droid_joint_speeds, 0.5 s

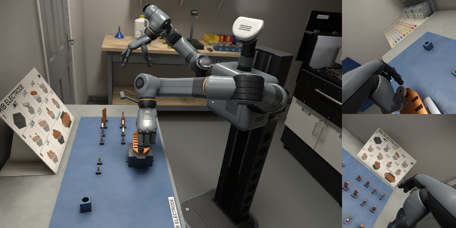R joints 75 105 -36 114 -87 92 -130, 454 -281 306, 0 0 -100, 95 -31 0, 96, tips 17 -13 122, 29 106 123, 6 107 125, -18 107 121. L joints 108 44 -97 99 88 -101 141, 594 94 125, 0 -1 -100, -35 -94 1, 17, tips 17 -23 123, 26 -69 125, 6 -44 75, -13 -40 66. Torso joints 583. Base. Camera 938 779 650, -49 -74 -45, -85 51 9

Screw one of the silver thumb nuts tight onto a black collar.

[0.00, 0.00, 0.00, -0.01, 0.00, 0.01, -0.01, 0.00, 0.000, 0.000, 0.000, 0.000, 0.000, 0.000, 0.000, 0.000, 0.000, 0.000, 0.000, 0.000, 0.18, -0.18, -0.21, -0.26, 0.39, -0.01, 0.29, 0.82, 0.000, 0.000, 0.000, 0.000, 0.000, 0.000, 0.000, 0.000, 0.000, 0.000, 0.000, 0.000, -0.003, 0.000, 0.000, 0.000]
